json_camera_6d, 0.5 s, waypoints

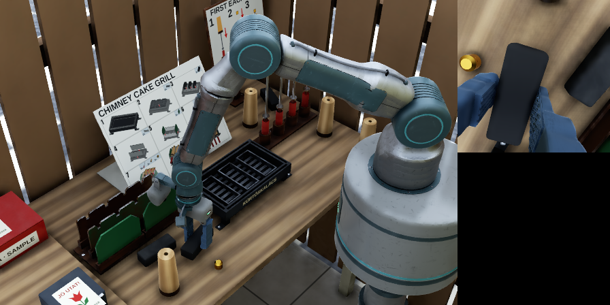R -103 228 1681, -1 76 65, -86 -33 39, 39. Base. Camera 1325, 0 -76 -65
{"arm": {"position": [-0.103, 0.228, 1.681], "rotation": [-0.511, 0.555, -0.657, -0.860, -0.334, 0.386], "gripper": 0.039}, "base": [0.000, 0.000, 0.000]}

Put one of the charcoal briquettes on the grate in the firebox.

{"arm": {"position": [-0.086, 0.160, 1.689], "rotation": [-0.089, 0.642, -0.761, -0.996, -0.058, 0.067], "gripper": 0.000}, "base": [0.000, 0.000, 0.000]}
